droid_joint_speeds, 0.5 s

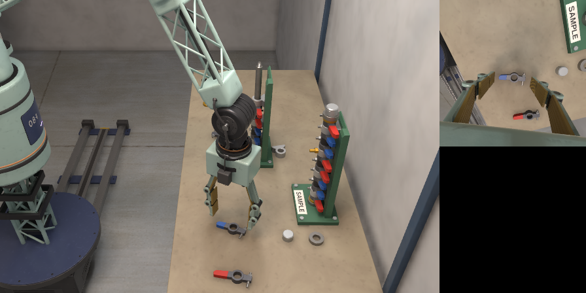R joints 24 58 93 0 29 92, 798 -345 62, 0 0 -100, 90 -44 0, 105. Torso joints 159. Base. Camera 777 -1170 977, -1 78 -63, 100 1 -1

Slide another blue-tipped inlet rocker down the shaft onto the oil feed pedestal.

[0.00, 0.03, -0.01, 0.00, -0.02, 0.00, 0.40, 0.000, 0.000, 0.000, 0.000]
